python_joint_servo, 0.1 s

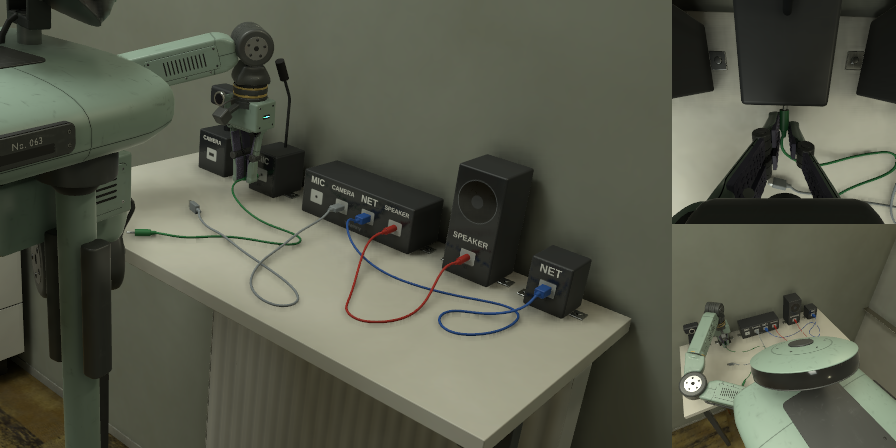R joints -59 107 72 95 72 104 147, 722 76 53, 5 -1 -100, -12 -99 0, 10. Torso joints 614. Base. Camera -524 -810 592, 81 44 -38, 52 -85 11
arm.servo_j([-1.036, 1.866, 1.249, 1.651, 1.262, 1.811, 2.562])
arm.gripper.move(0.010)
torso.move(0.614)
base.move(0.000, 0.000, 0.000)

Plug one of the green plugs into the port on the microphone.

arm.servo_j([-1.023, 1.867, 1.255, 1.634, 1.269, 1.809, 2.568])
arm.gripper.move(0.000)
